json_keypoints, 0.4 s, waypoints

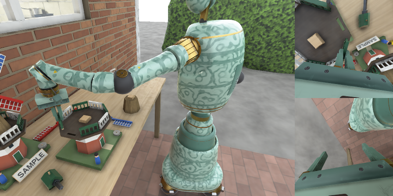R 134 -320 727, -1 0 -100, 0 100 0, 110. L 428 678 964, 1 0 -100, 45 89 1, 7. Base. Camera -206 943 1402, 48 -71 -51, -83 -55 -1
{"right": {"points": [135.0, -320.1, 847.3, 133.9, -384.7, 727.1, 133.6, -254.7, 727.5]}, "left": {"points": [426.7, 677.7, 1084.1, 434.5, 689.5, 964.2, 422.3, 665.5, 964.1]}, "base": [0.0, 0.0, 0.000]}

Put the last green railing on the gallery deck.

{"right": {"points": [135.0, -320.1, 847.3, 133.9, -384.8, 727.1, 133.6, -254.8, 727.5]}, "left": {"points": [427.8, 677.8, 1075.1, 434.1, 686.6, 955.2, 425.1, 668.8, 955.1]}, "base": [-0.1, 0.0, 0.000]}
